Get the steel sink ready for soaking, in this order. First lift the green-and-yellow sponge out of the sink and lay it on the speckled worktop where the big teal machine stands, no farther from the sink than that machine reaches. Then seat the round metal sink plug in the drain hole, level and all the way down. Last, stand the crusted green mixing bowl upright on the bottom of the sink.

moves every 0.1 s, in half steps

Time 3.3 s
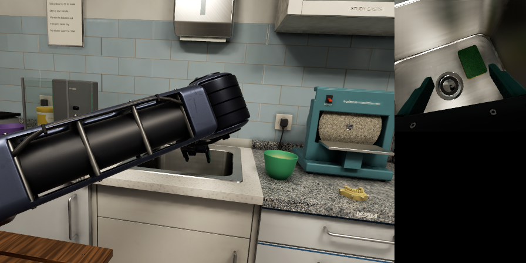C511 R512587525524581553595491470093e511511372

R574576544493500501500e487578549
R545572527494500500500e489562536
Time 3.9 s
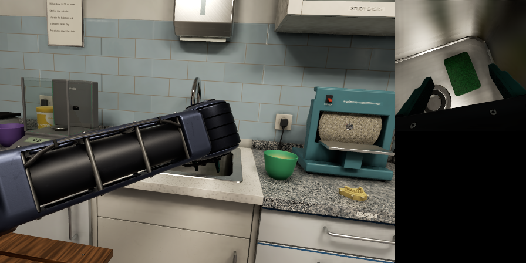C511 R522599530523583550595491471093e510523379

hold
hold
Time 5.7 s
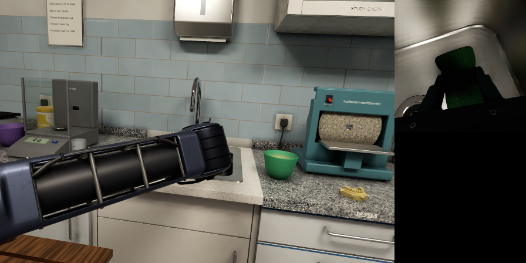C511 R524619534523583550595491471050e508536384

hold
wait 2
R503476497499506501500
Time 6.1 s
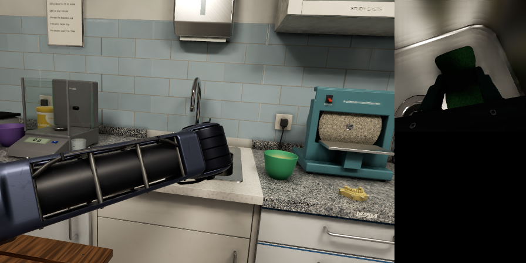C511 R524619534523583550595491471049e508536384

R507446496499510501500
R512408495500518500500e496442496
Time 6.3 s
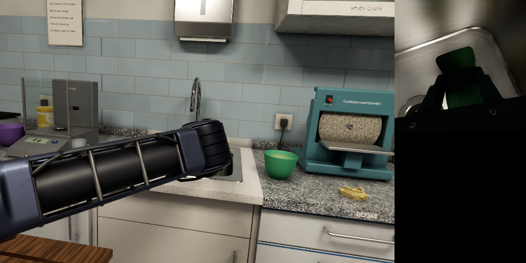C511 R524617534524584549595491469049e507534384

R515380492500522500500e493428493
R518362490500526500500e491420492
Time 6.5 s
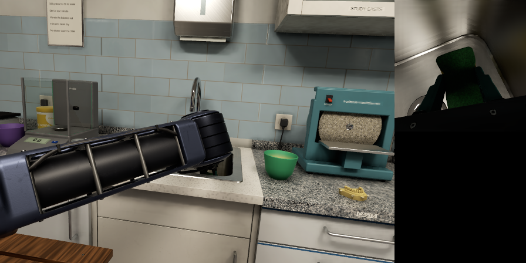C511 R526606533527583548592491462049e507529384

R519352491500528500500e485414495
R519350491499528499500e482416498
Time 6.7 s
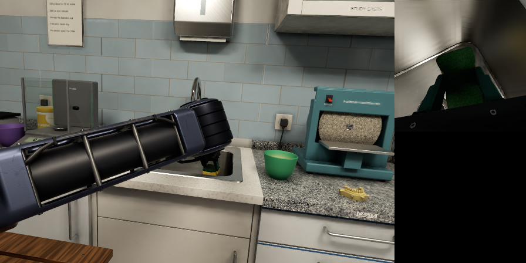C511 R527598533530583546590491458049e506522383

R523350490499528499500e477418499
R539358487500530500500e479428500
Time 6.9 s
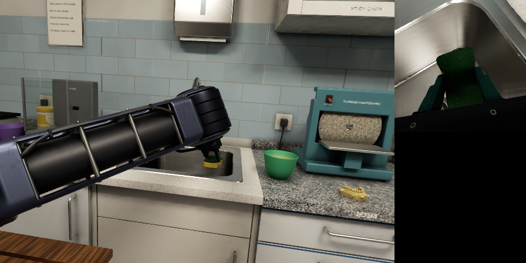C511 R528586532534583544587491451049e505516383

R559370482500532500500e480440502
R589400480500532500500e484466503
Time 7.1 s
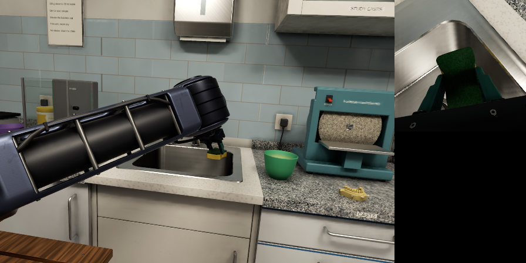C511 R533574531538583540581491442049e503511383

R615432476500532500500e490490509
R635464474500532500500e495512512
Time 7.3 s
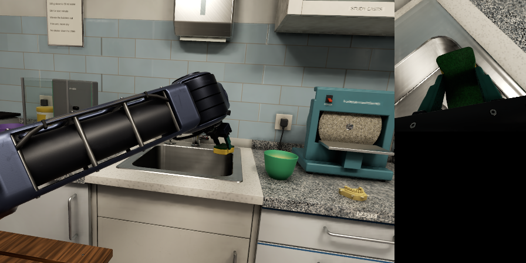C511 R542569529541584537576491436049e502509383

R643482469500530500500e495526515
R646494466500530500500e496534517
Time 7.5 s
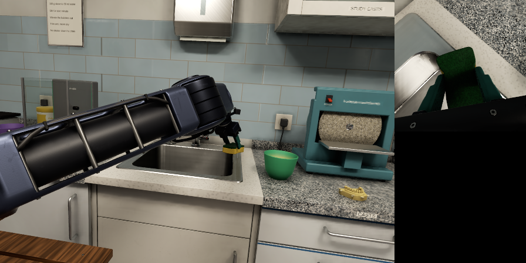C511 R553567527543584533571491430049e502511384

R647500460499528499500e496538520
R647502455499528499500e492542524
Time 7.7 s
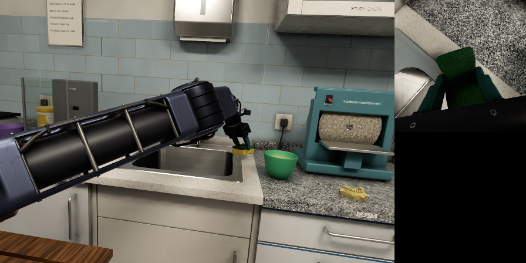C511 R564567524546584530566491425049e502514386

R646504453499528499500e488546529
R637506453500526500500e481550536
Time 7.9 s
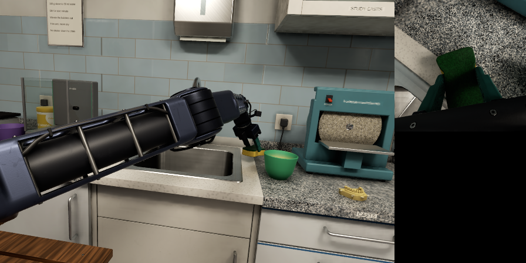C511 R575568520548584526560491421049e501517388

R623504458501524499500e472554547
R598504466501520499500
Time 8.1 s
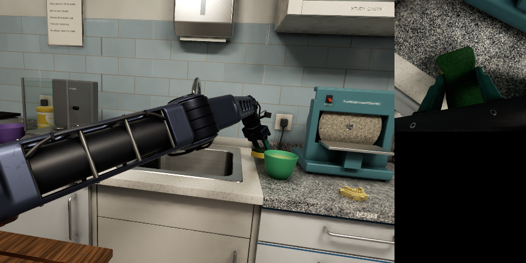C511 R584568517549584524555491417049e499521391

R574502475500516497500
R545502484
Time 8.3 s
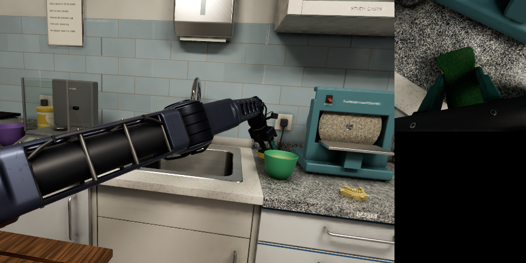C511 R590569515550584522552491415049e497525394

hold
hold
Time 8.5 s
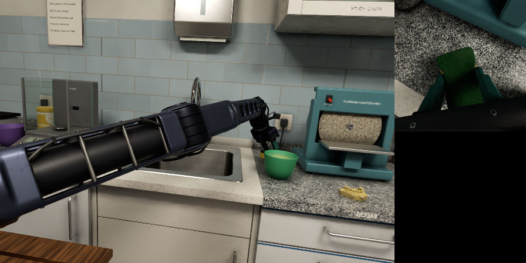C511 R592569515551583521550491414049e495527397

hold
hold
hold
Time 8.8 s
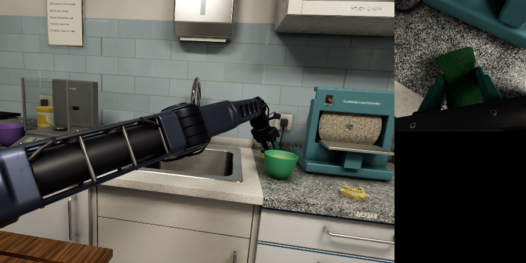C511 R592569514551583521550491414049e495527397

R500518500
R500538500
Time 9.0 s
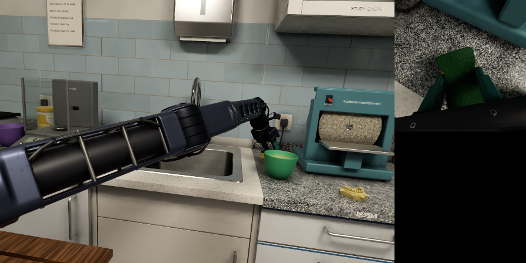C511 R592569515551583521550490414049e495527397

R500548500
R500546500
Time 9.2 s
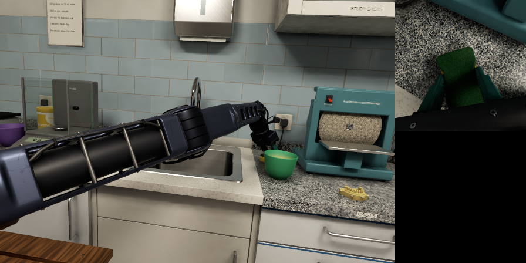C511 R592574514551583521550490414049e496528396

R500530500
R499516501500500500535
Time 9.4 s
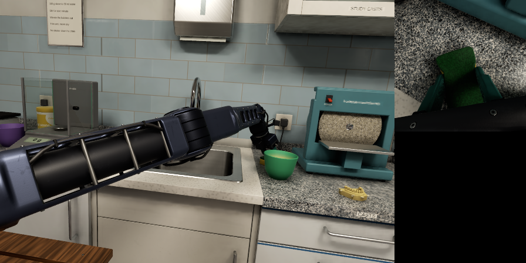C511 R592576514551583521550490414049e497529395

hold
hold
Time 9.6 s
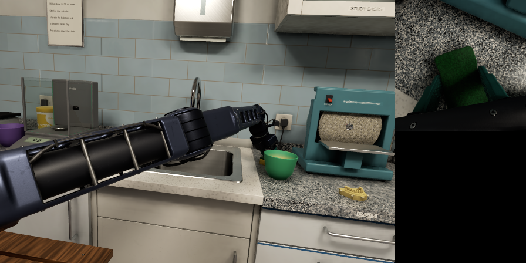C511 R592576515551583521550490414070e497529395

hold
hold
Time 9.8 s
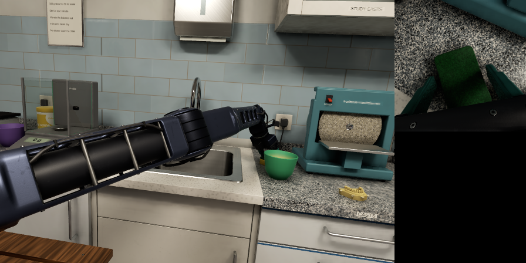C511 R592576515551583521550490414084e496529396

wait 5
R501498499
hold
hold
